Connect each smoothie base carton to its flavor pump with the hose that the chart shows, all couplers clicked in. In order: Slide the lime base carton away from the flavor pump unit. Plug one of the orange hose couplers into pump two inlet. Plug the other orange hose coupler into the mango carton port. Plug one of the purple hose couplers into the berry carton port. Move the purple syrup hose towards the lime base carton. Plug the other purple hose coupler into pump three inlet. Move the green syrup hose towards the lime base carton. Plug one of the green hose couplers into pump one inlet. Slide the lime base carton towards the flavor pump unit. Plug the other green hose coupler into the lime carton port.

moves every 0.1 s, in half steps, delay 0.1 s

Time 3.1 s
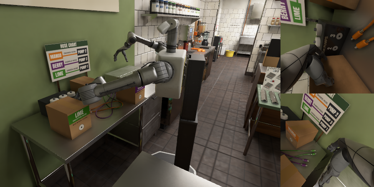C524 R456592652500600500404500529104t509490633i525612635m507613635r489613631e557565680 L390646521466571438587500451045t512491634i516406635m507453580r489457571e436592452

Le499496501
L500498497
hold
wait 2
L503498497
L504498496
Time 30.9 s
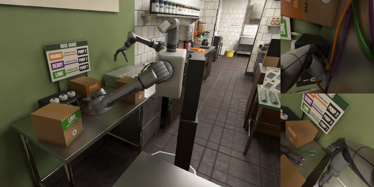C524 R456592652500600500404500529104t509490633i525612635m507613635r489613631e557564680 L385673541455576452576504435006t516466633i517435634m507453571r489455563e445616464

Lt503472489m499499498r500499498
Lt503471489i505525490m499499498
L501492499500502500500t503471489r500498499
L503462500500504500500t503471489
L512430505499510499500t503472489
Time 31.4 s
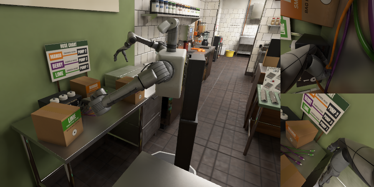C524 R456592652500600500404500529104t509490633i525612635m507613635r489613631e557564680 L385673541455576452576503435005t516465634i517434635m507452568r489454560e445616464

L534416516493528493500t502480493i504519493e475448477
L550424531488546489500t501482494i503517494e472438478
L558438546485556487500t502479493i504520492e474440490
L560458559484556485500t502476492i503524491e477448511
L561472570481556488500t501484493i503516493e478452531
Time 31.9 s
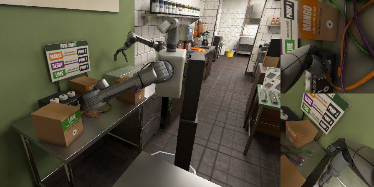C524 R456591652500600500404500529104t509490633i525612635m507613635r489613631e557564680 L395655549446575462550492414000t518455631i519443632m507452567r489453560e440604459

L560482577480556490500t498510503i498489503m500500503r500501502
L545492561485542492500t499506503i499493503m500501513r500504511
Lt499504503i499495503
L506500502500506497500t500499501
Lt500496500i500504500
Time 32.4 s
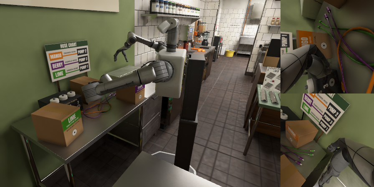C524 R456592652500600500404500529104t509490633i525612635m507613635r489613631e557564680 L405653563439574472519479404000t517460634i517437635m507453579r489457570e436595466

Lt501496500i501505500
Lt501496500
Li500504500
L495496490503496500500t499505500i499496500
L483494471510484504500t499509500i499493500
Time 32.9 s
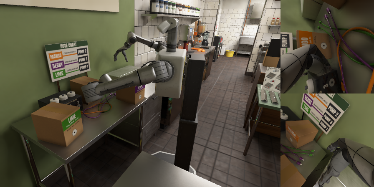C524 R456592652500600500404500529104t509490633i525612635m507613635r489613631e557564680 L405652563440575472518479404000t517456634i518442636m507453580r489457571e436595466

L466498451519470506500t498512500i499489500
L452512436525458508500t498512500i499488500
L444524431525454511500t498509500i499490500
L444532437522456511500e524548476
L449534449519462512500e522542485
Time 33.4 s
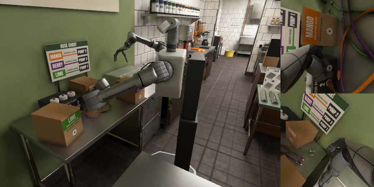C524 R456592652500600500404500529104t509490633i525612635m507613635r489613631e557564680 L394655549445577468547497412015t515471634i516427636m507453580r489457571e440603457

L458528463515470510500
L472520475509480508500
L485508487503490505500
L495502493502496504500
hold
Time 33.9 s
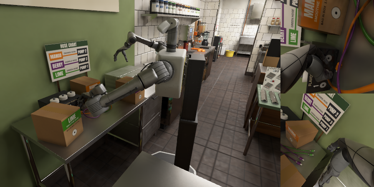C524 R456592652500600500404500529104t509490633i525612635m507613635r489613631e557564680 L386661543447577464563508423017t515473634i516426636m507453580r489457571e444610455

hold
hold
L497520500
L493538499
L493550499
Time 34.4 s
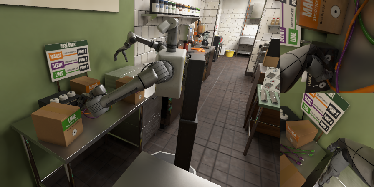C524 R456592652500600500404500529104t509490633i525612635m507613635r489613631e557564680 L385663543446576464563509423017t515473634i516426636m507453580r489457571e444611455

L496546499500500500500
L500538497e506512511
L503526497
L503512497
hold
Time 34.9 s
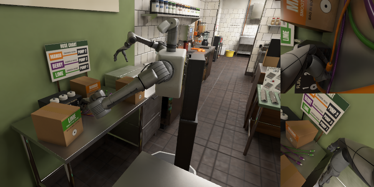C524 R456592652500600500404500529104t509490633i525612635m507613635r489613631e557564680 L384673543446576464564509423017t515473634i516426636m507453580r489457571e446616457

hold
Lt501495500i500504500
Lt501494500i500506500
Li500506500
Lt501494500i500506500
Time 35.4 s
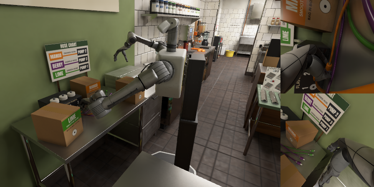C524 R456592652500600500404500529104t509490633i525612635m507613635r489613631e557564680 L384673543446576464563508423012t515470635i516430636m507453580r489457571e446616457

Lt501494500i501506500
Lt501494500i501507500
Lt501493498i501507498
L500502497t502480494i503519493m500500497r500499498
Lt504469488i505530487r500500497
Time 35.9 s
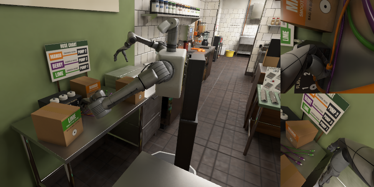C524 R456592652500600500404500529104t509490633i525612635m507613635r489613631e557564680 L384673543446576464563508423008t515468635i517434637m507453580r489457571e446616457

Lt504465487i506532486m500500496r500500497
Lt504465486m500500497r500500497
Lt504466487m500500497r500500497
Lt504465486m500500497r500500497
Lt504465486m500500497r500499497
Lt504465486m500500497r500499497
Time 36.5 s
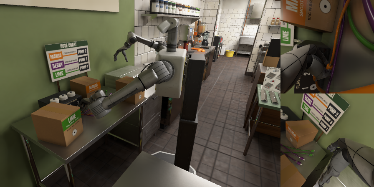C524 R456592652500600500404500529104t509490633i525612635m507613635r489613631e557564680 L384673543446576464563509423006t516467635i517437636m507452574r489457565e446616457

L500496497t504465486m500500497r500499497
L500484497t504465486m500500497r500499497
L504462498499504499500t504468488i505528487m500500497
L514436502496514496500t503477493i504520493m500500497r500499498
L529424510491526495500t502480494i502517494m500499497r500499499
L545430519487540491500t502480494r500499499e470432479
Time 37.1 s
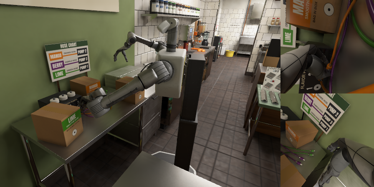C524 R456592652500600500404500529104t509490633i525612635m507613635r489613631e557564680 L385666543446576465560507420007t516467635i519437636m507452569r489455561e445612455

L557442538481552488500t503477493i502521492
L567456557477554487500t503474491i504524490
L571470577475554489500t503471490i505526489
L572482588475554492500t504468488i506529487
L568494592474554493500t504465486i506531485e475448582
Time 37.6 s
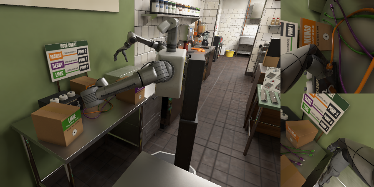C524 R456592652500600500404500529104t509490633i525612635m507613635r489613631e557564680 L397654553440576475527490404007t516467635i517436636m507451567r489454560e437596456

L559504590474554496500t504465486e480448592
L548514588473554500500t504466486e489458594
L540520584475554501500t504466486e496464598
L534524579476550503500t504466486
L528524568478546504500t504466486
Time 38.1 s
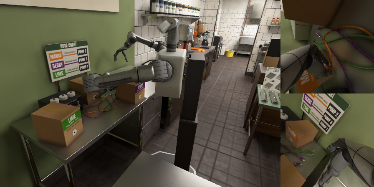C524 R456592652500600500404500529104t509490633i525612635m507613635r489613631e557564680 L413656580432572489476464410007t516467635i517437636m507451567r489454560e433585479

L523522555482538505500t504466486
L517518542489528503500t504466486
L513512525493518502500t504466486
L506504511497510500500t504466486
Lt504473491i504524490
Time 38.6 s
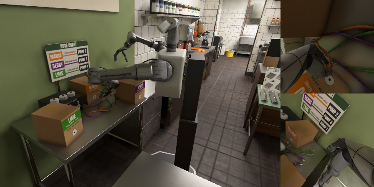C524 R456592652500600500404500529104t509490633i525612635m507613635r489613631e557564680 L417661594427569500453450427007t516467635i517437636m507451567r489454560e435581496

Lt502481495i502516495r500499500
L503498497501500501500t503481495
Lt503481494
Lt503481494i503517494
hold
